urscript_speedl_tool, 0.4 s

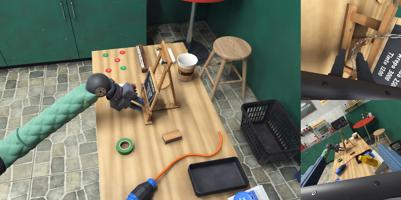R 293 441 -84, -7 7 99, 97 25 5, 110. L -23 785 703, 73 67 14, 66 -74 12, 23. Camera 825, 1 73 68, 100 -2 0

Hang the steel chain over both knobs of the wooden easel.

speedl(in_tool([0.000, 0.000, -0.002, 0.00, 0.00, 0.00]), a=5) # right
rq_move(0) # right
speedl(in_tool([0.001, 0.000, 0.008, 0.00, 0.00, 0.00]), a=5) # left
rq_move(255) # left
